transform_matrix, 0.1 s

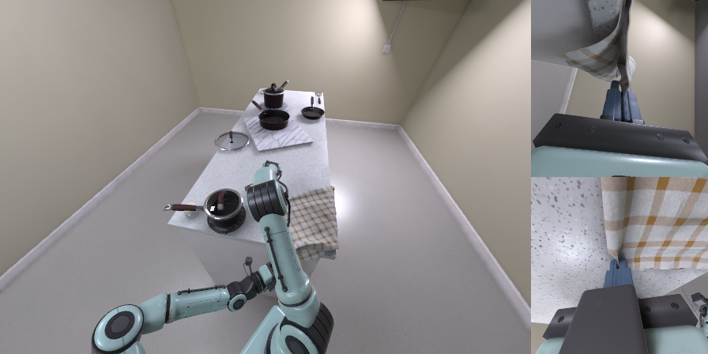R 370 -439 920, 5 21 -98, -96 27 0, 3. L 117 -318 917, -31 -95 -6, -2 -5 100, 5. Camera 10 -61 1623, 48 -54 -69, -75 -67 0
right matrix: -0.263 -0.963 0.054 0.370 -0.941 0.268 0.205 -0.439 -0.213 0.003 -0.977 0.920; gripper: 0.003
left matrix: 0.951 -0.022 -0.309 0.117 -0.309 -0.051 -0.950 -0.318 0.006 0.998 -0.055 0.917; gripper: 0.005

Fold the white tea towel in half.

right matrix: -0.262 -0.963 0.054 0.370 -0.941 0.268 0.206 -0.439 -0.213 0.003 -0.977 0.920; gripper: 0.005
left matrix: 0.951 -0.013 -0.309 0.117 -0.309 -0.054 -0.949 -0.318 -0.004 0.998 -0.056 0.919; gripper: 0.000
